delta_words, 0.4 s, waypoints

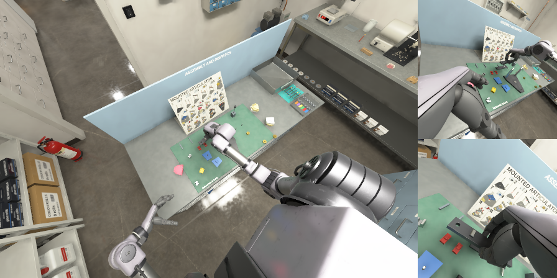R 3 809 384, -2 100 2, -66 -3 75, 20, tips 14 30 123, 22 64 125, 5 65 125, -12 43 56, -28 40 50. L -165 718 -37, 82 55 16, 32 -21 -92, 96, tips 15 12 123, 26 -105 124, 5 -106 125, -16 -106 122, -40 -102 103. Base. Head -48 66. Camera 962, 0 91 41, 100 0 0

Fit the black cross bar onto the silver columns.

R right 90 up 20 away 9 cw 5 close 15t504531487i499483495m500484493r500500500l500499500 L away 1i500500500m500500500 B500500500
